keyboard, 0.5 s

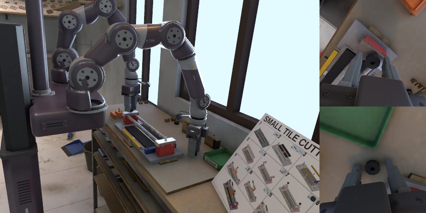R 172 466 879, 0 100 0, -48 0 -88, 51. L -124 383 1144, 0 100 0, 50 0 87, 42. Base. Camera 497, 2 30 95, 100 -6 0

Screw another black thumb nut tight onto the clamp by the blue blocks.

R> f1 L> f1
